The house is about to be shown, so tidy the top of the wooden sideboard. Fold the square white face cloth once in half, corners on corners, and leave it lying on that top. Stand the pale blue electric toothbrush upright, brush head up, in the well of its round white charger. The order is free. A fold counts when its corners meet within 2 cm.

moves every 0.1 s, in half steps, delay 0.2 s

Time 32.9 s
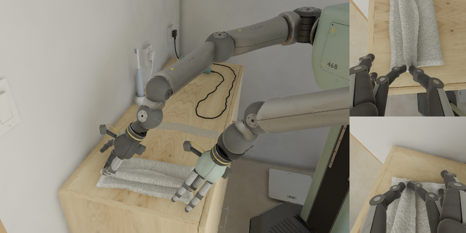C532 R449654419439579493488499599001t500486645i523578645m500505647r477578645e539577480 L513653401454587519539500592001t500511645i523422645m500492648r477422645e607556356

Rt500501498i500508496m500498497r500507496 Lt500500498i500492496m500503497r500492496
Rt500491499i500514492m500513499r500514492 Lt500512500i500483491m500489499r500483491
Rt500485500i500522486m500522500r500523485 Lt500519500i500481489m500480499r500481489
Rt500484500i500516489m500523500 Lt500520500i500484489m500478500r500484489
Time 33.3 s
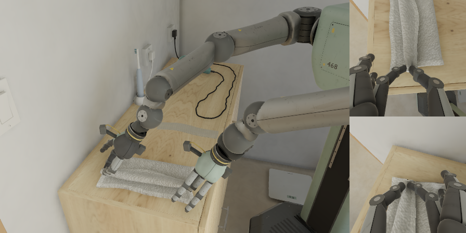C532 R449654419439579493488499599002t500486645i523579645m500505647r477579645e539577480 L513653401454587519539500592002t500511645i523421645m500492648r477421645e607556356

Rt500490500i500513490m500515500 Lt500513500i500491493m500486500r500491493
Rt500495500m500506500r500505495 Li500493494r500493494
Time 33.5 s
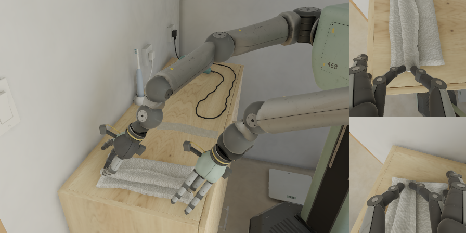C532 R449654419439579493488499599015t500481644i523590639m500514646r477590639e539577480 L513653401454587519539500592016t500518645i523408638m500485646r477408638e607556356

Ri500504497
hold
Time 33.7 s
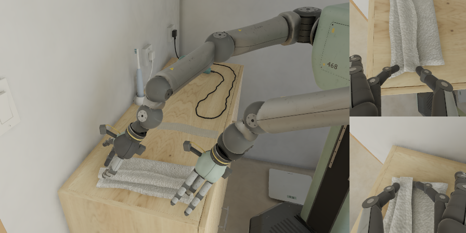C532 R449654419439579493488499599038t500471645i523600631m500527646r477601631e539577480 L513653401454587519539500592040t500530645i523400632m500471647r477400632e607556356

hold
Rr500500501
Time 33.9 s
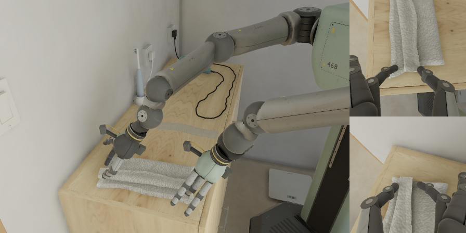C532 R449654419439579493488499599039t500471645i523602629m500528646r477601630e539577480 L513653401454587519539500592042t500531645i523398630m500471647r477398630e607556356

hold
R505494503r500500501 L501500504
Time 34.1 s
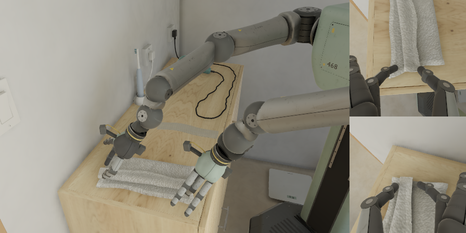C532 R449654419439579493488499599039t500471645i523603629m500528647r477602629e539577480 L513653401454587519539500592042t500531645i523397629m500471647r477397629e607556356

R505478505500498500500 L494506514
R505460509500496500500 L487510520
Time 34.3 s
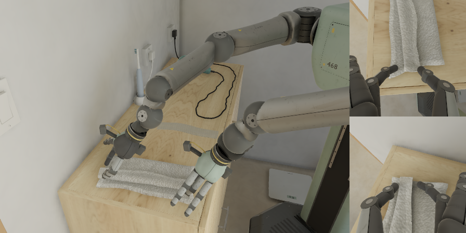C532 R449654419439579493488499599039t500471645i523603629m500528647r477603629e539576480 L513653401454587519539500592042t500531645i523397629m500471647r477397629e607556357

R506444521501492496500 L483510505
R508432535502486491500r500501499 L485508483
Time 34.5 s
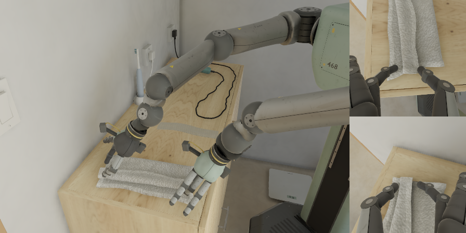C532 R449651419439579493487499599039t500471645i523603629m500528647r477602630e539575481 L512654403454587519539500592042t500531645i523397629m500471647r477397629e606556358

R509428549502482491500 L489502466
R510434559502480491500 L491498461
